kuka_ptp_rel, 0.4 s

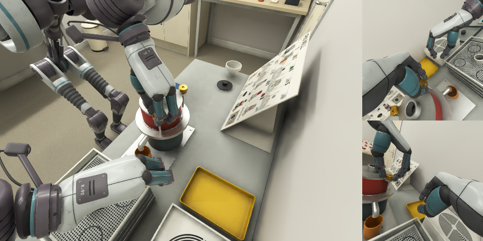R joints -39 115 70 83 153 -41 -51, 857 -357 180, 15 46 -87, 69 58 43, 15, tips 21 40 153, 30 76 154, 6 75 154. L joints 132 9 -83 89 63 -82 65, 785 -227 219, 0 -1 -100, -96 28 0, 21, tips 21 -35 154, 34 -74 155, 9 -78 154. Torso joints 285. Base. Camera 978 -442 540, -31 55 -77, 86 50 1

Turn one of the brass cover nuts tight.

R: PTP_REL {A1 -0.03, A2 0.03, A3 0.01, A4 -0.05, A5 0.03, A6 -0.01, A7 -0.02}
R: GRIP(14.8)
L: PTP_REL {A1 -1.22, A2 1.43, A3 1.40, A4 0.05, A5 2.32, A6 4.54, A7 -10.17}
L: GRIP(0.8)
L: SET_thumb({thumb_x 2.6, thumb_y -24.0, thumb_z -9.2})
L: SET_index({index_x -1.6, index_y 9.7, index_z -4.2})
L: SET_middle({middle_x -1.1, middle_y 11.0, middle_z -5.0})
